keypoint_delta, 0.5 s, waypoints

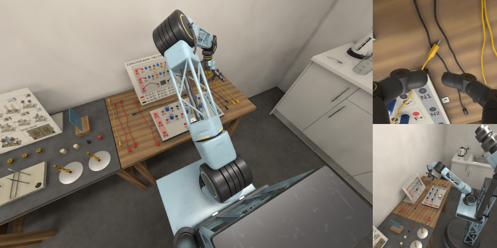R 156 700 871, 8 100 -6, 99 -7 10, 19, tips 0 -23 158, 30 125 156, 0 20 160, -30 123 159. Base. Camera 789, 0 83 56, 100 0 0

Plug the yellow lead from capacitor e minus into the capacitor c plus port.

R507516514498500517480500476t500500500i500500500m500500500r500503498 B500500500
